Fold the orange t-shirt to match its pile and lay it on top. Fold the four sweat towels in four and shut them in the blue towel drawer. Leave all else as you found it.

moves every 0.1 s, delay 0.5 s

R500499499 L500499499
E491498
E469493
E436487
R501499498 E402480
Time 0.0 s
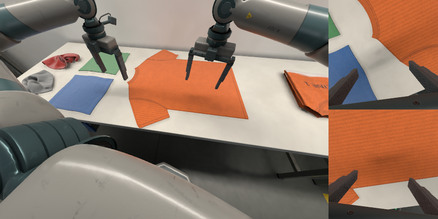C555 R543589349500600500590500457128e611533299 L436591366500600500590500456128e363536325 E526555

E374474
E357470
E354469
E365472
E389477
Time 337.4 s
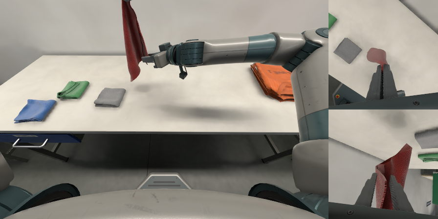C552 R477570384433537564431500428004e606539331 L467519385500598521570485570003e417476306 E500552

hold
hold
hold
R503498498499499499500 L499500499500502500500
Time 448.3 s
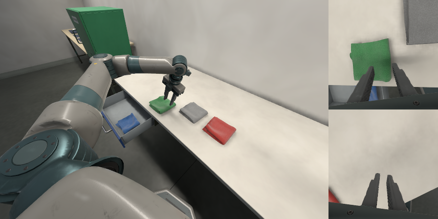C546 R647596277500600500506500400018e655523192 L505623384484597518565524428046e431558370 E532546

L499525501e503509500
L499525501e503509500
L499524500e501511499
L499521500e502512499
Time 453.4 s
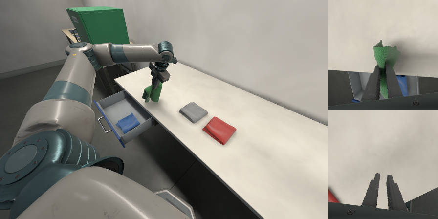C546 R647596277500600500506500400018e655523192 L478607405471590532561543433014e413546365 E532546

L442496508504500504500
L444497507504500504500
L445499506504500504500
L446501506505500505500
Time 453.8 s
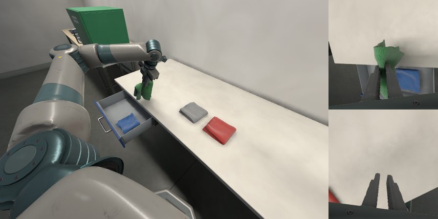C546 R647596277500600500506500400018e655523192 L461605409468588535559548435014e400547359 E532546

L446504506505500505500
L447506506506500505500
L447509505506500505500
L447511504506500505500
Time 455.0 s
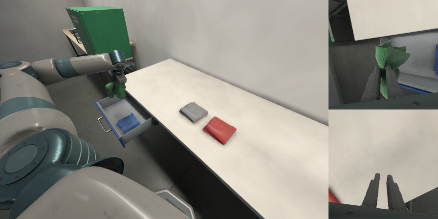C546 R648595277500600500506500400018e655523192 L411609415457576548552564444013e369554334 E532546

hold
L499499499501500501500
hold
hold
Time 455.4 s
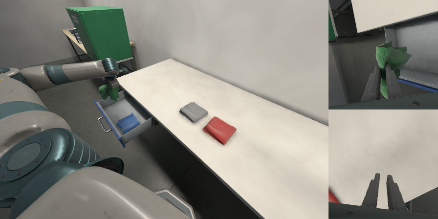C546 R648595277500600500506500400018e655523192 L399614416454573551549569446013e364555328 E532546

hold
hold
hold
hold
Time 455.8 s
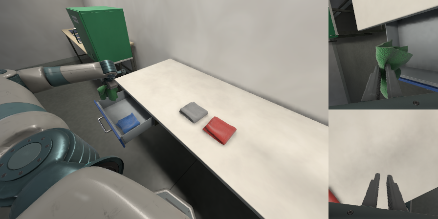C546 R648595277500600500506500400018e655523192 L398615416453572551549569447013e364555328 E532546

hold
L500500499499500498500
L499501500497500497500
L498502501494500495500
L497503502493500493500
L497505502491501491500
L497506502490501490500
L497506502489500490500
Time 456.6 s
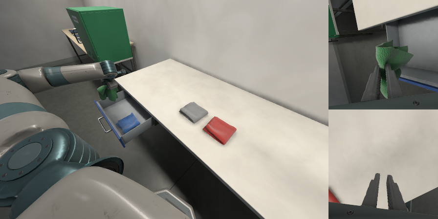C546 R648595277500600500506500400018e655523192 L398615416454573551549569446013e364555328 E532546

L497506503488500489500
L497506503488500489500
L497506503488500489500
L497506502488501489500
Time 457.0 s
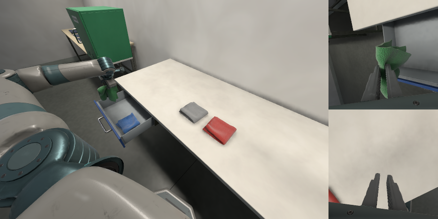C546 R648595277500600500506500400018e655523192 L397616417459580545554561441013e364555327 E532546

L498505502488501489500
L498505502489501490500
L498504502490500491500
L498503501492500492500
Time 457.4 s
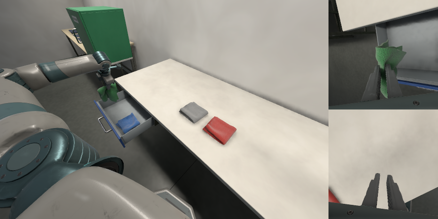C546 R648595277500600500506500400018e655523192 L396619418469589534560546435013e364555328 E532546

L498502501493500493500
hold
hold
hold
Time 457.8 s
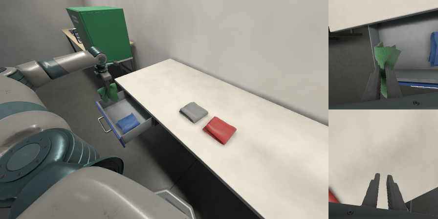C546 R648595277500600500506500400018e655523192 L395621419479595523564531429012e366554330 E532546

hold
hold
L500502501
L500506504
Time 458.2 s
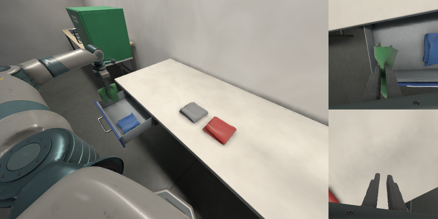C546 R648595277500600500506500400018e655523192 L394622420486598516566521428012e367554332 E532546

L500511508
L500515512
L500519515
L499521517e513500516
L498523517e514501516
L497524518e514501516
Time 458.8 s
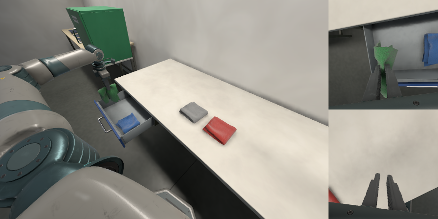C546 R648595277500600500506500400018e655523192 L394623421486598515566521428012e368554333 E532546

L495525519501500501500e516503517
L494525520
L495524518
L496523514502500501500
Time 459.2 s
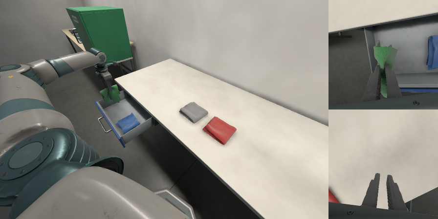C546 R648595277500600500506500400018e655523192 L394630425486598515566520428012e372555337 E532546

L498520505503500502500
L502517496504501503500
L507514485505501505500
L511513477506501505500
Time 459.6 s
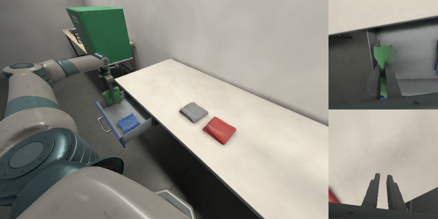C546 R648595277500600500506500400018e655523192 L393638432486598515566521428012e377556342 E532546

L514512473506500505500
L514512471506500504500
L514513472505500504500
L512514473504500504500
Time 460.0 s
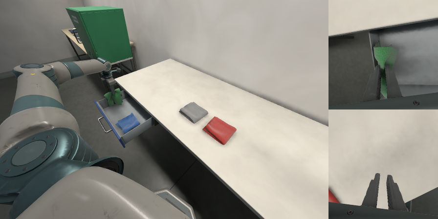C546 R648595277500600500506500400018e655523192 L392645434483597518565525428012e377557342 E532546

L512515474503500503500
L510516474503500503500
L510517476503500503500
L509518477503500503500
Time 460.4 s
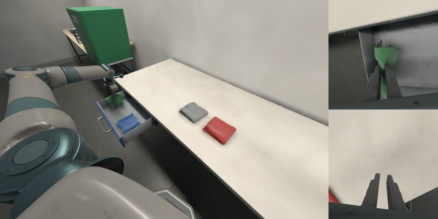C546 R648595277500600500506500400018e655523192 L396649426478594525564533430012e372558338 E532546

L509519479503500503500
L509520481
L510522482
L510524483
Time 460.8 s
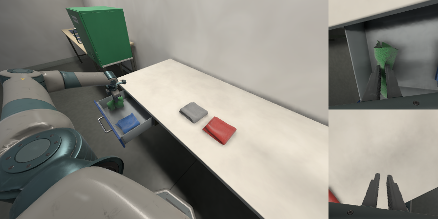C546 R648595277500600500506500400018e655523192 L400654418475592528562538432012e370559335 E532546

L508524485
L507523487
L506520490
L505516492
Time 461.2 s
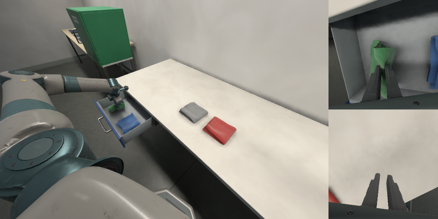C546 R648595277500600500506500400018e655523192 L402661412472591531561542433012e370560335 E532546

L503510495
hold
hold
hold
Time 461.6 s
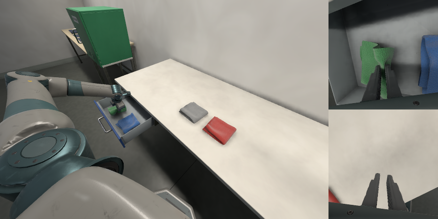C546 R648595277500600500506500400018e655523192 L405668408472591531561542433012e372562337 E532546

hold
L500501498
L501503498501500500527
L501504498e504498505
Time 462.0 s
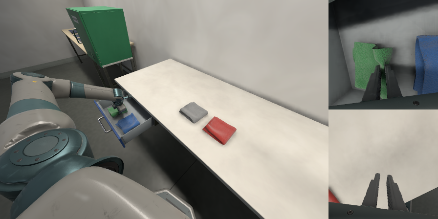C546 R648595277500600500506500400018e655523192 L406672406472591531561542433012e373563338 E532546

L501502498e504499504
hold
hold
hold
hold
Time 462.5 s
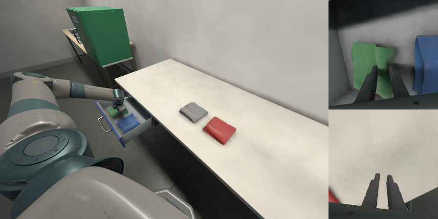C546 R648595277500600500506500400018e655523192 L406673406472591531561542433039e373563338 E532546

L501494497
L503489495
L506480492
L508473489
L510468488
L510466489499500500500
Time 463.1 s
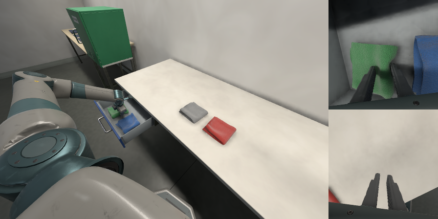C546 R648596277500600500506500400018e655523192 L406673406472591532561542433039e373562338 E532546

L510465490498500500500
L510464491497500499500
L510464491497500498500
L510463492497500497500
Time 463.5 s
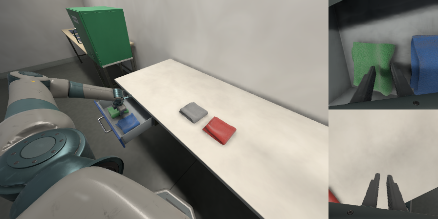C546 R648596277500600500506500400018e655523192 L408668403472591532561542433039e371561336 E532546

L510464494497500497500
L510464495497500497500
L508469496497500497500
L505475497497500498500
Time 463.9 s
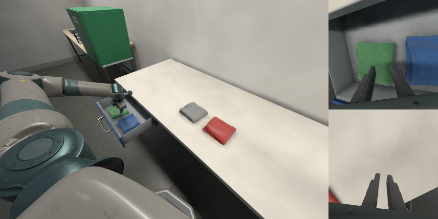C546 R648596277500600500506500400018e655523192 L411657401473591530561541432039e368559333 E532546

L503485498
L502492499
hold
L500498499
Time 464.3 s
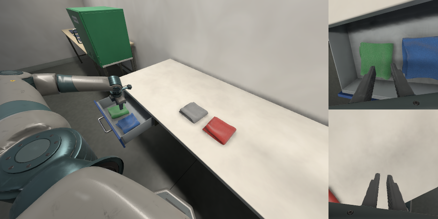C546 R648596277500600500506500400018e655523192 L415646399476593527563536431039e366557331 E532546

hold
hold
L506493498
L513486496
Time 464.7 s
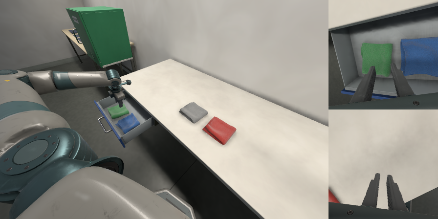C546 R648596277500600500506500400018e655523192 L416641398477594525563534430039e366557331 E532546

L524477494499500499500
L531470492
L539466491498500498500
L545466490
Re500500503 L550470489e526492528
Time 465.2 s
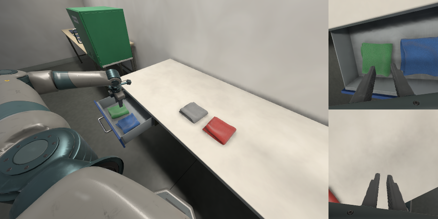C546 R648596277500600500506500400018e655523192 L416640398477594525563534430039e366557331 E532546

L552474489499500499500
L554478489499500499500
L556480489
L558483489499500499500
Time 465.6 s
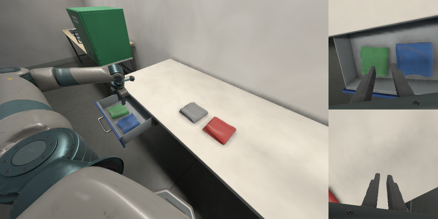C546 R648596277500600500506500400018e655523192 L426632396478595524564532430039e370556336 E532546

L560484490499500499500
L560485490e548491534
L561486490499500499500e552489533
L562487490499500499500
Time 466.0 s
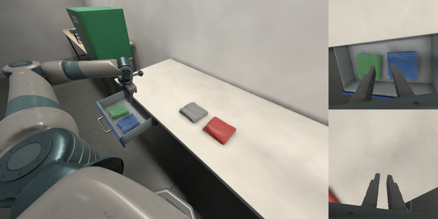C546 R648596277500600500506500400018e655523192 L442624393479595523564531430039e380553345 E532546

L563489490499500499500
L563491489
L562492489499500499500
L562494488e558493521
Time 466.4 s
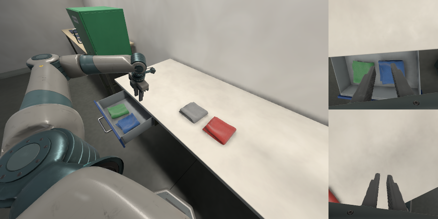C546 R648596277500600500506500400018e655523192 L461619390480595522564530429039e394551356 E532546

L561496487499500499500
L561497486
L560498486499500499503
L560500485
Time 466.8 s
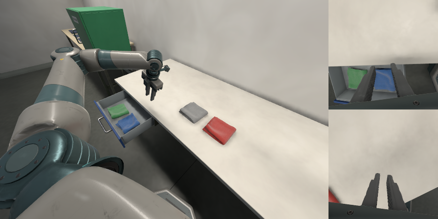C546 R647596277500600500506500400018e655523192 L480616388481596521564529429039e411548364 E532546

L559502484
L559504484
L559505483500500498500e558503503
L559507483499500498500e559502500
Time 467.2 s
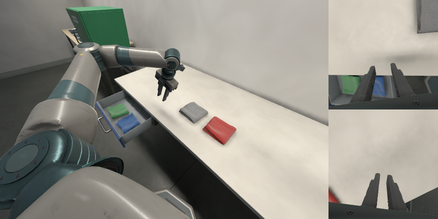C546 R647595277500600500506500400018e655523192 L499614384481596520565528429040e429546370 E532546

L559508482499500498503
L558510482
L558511481
L555511482
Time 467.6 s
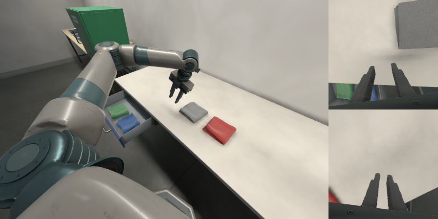C546 R647595277500600500506500400018e654523192 L518615379481596520565527429042e448547372 E532546

L550512482500501498500
L542510485
L533508488
L520505492500500499500
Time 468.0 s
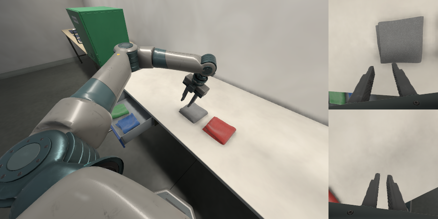C546 R647596277500600500506500400018e654523192 L537618374482597518565526429045e466548371 E532546

L510503496
hold
hold
hold
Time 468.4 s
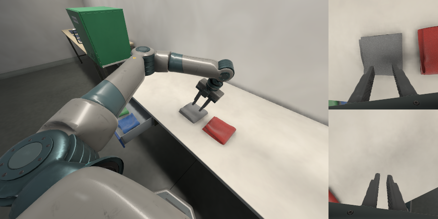C546 R647596277500600500506500400018e654523192 L552622369483597518565525428045e480551368 E532546

hold
hold
L498499500
hold
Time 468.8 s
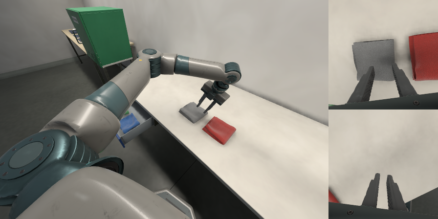C546 R647596277500600500506500400018e654523192 L556623368483597518565525428045e483552367 E532546

hold
L499502500500501500500
L500506500500502500500
L501513499500503500500
L502518499500505500500e503508499
L502521499500505500500
L502522499500506499500
L500523499
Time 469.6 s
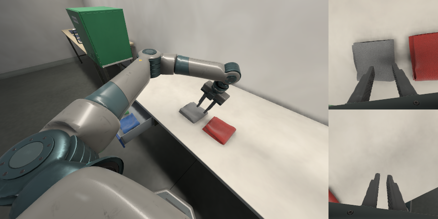C546 R647596277500600500506500400018e654523192 L556624368484597518565525428045e483553367 E532546

L500523499500503499500
L499523500500502500500
L499522500
L499519499
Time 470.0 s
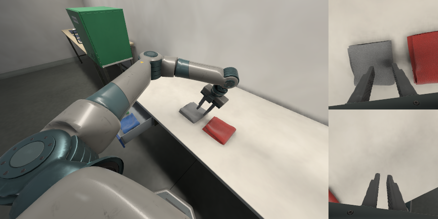C546 R647596277500600500506500400018e654523192 L557630368484597519561525425045e484555367 E532546

L499515500
hold
hold
hold
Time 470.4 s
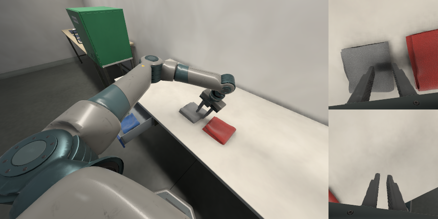C546 R647596277500600500506500400018e654523192 L557638368485597519559524423045e484560367 E532546

hold
L498502501502500501496
L497502502503500502491
L496502502505500503492
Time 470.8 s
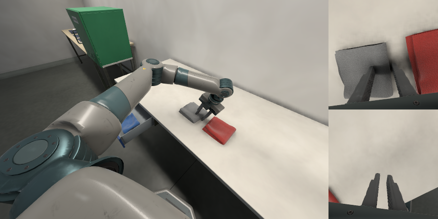C546 R647596277500600500506500400018e654523192 L558641368485597519559524423045e484562367 E532546

L496502503505500504490
L495502504505500504496
L495502504505500504497
L495502504505500504500
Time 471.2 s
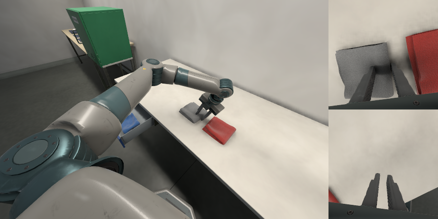C546 R647596277500600500506500400018e654523192 L558641368484597521558526423036e485562366 E532546

L495502504506500504493
L495502504506499504500
L495501504506500504490
L495501505506500505490
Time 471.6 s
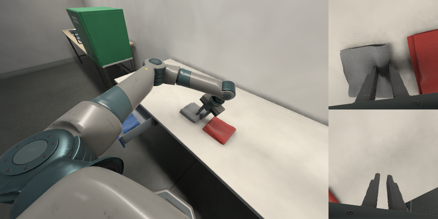C546 R647596277500600500506500400018e654523192 L557641369480595526557533425024e487561366 E532546

L495502504505500505494
L496502503504500503494
L496503502502500502495
L496503502501500501495
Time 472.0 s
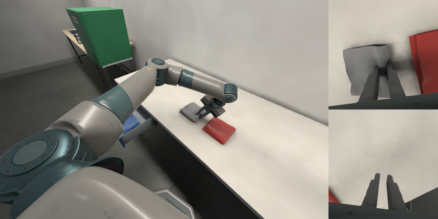C546 R647596277500600500506500400018e654523192 L556641370477592532556539427013e490561365 E532546

L496504501500500500495
Le502500499
L497504500
hold
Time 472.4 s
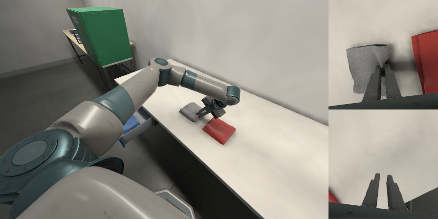C546 R647596277500600500506500400018e654523193 L556640371473589536554545429009e492560364 E532546

hold
L495497503499500500500
L493489505498499499500
L490478509497499498500
